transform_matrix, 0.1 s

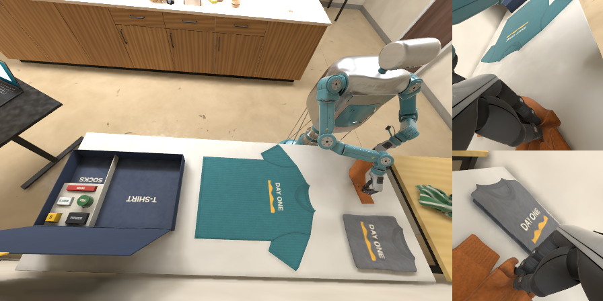R 552 -11 100, -1 0 -100, 99 -12 -1, 0, tips 15 37 125, 21 50 126, 4 50 126. L 330 139 100, 0 0 -100, -42 91 0, 0, tips 15 -36 126, 21 -51 126, 5 -50 126. Base. Camera 755 -926 1049, -48 11 -87, 11 99 6
right matrix: 0.123 0.992 -0.006 0.552 0.992 -0.123 0.000 -0.011 -0.001 -0.006 -1.000 0.100; gripper: 0.000; thumb: 0.015 0.037 0.125; index: 0.021 0.050 0.126; middle: 0.004 0.050 0.126
left matrix: -0.907 -0.422 0.000 0.330 -0.422 0.907 0.000 0.139 0.000 0.000 -1.000 0.100; gripper: 0.000; thumb: 0.015 -0.036 0.126; index: 0.021 -0.051 0.126; middle: 0.005 -0.050 0.126
base: 0.000 0.000 0.000

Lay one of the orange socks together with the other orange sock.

right matrix: 0.115 0.993 0.002 0.554 0.993 -0.115 0.002 0.006 0.002 0.002 -1.000 0.089; thumb: 0.019 0.068 0.112; index: 0.019 0.031 0.117; middle: 0.005 0.041 0.121
left matrix: -0.904 -0.428 0.000 0.332 -0.428 0.904 0.000 0.154 0.000 0.000 -1.000 0.089; thumb: 0.018 -0.068 0.112; index: 0.019 -0.030 0.116; middle: 0.005 -0.040 0.121
